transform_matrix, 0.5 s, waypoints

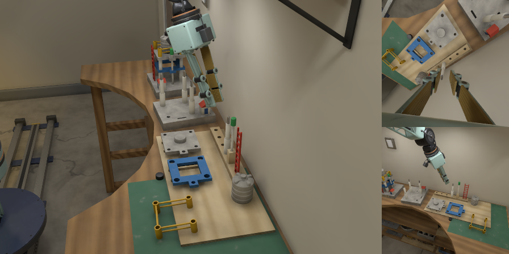R 929 -395 205, 27 -28 -92, 72 69 0, 31. Camera 662 -1455 772, 16 84 -53, 98 -19 -1
matrix: -0.639 0.720 0.272 0.929 0.661 0.694 -0.285 -0.395 -0.394 -0.002 -0.919 0.205; gripper: 0.031

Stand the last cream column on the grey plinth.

matrix: -0.653 0.695 0.301 0.945 0.629 0.719 -0.295 -0.427 -0.421 -0.004 -0.907 0.187
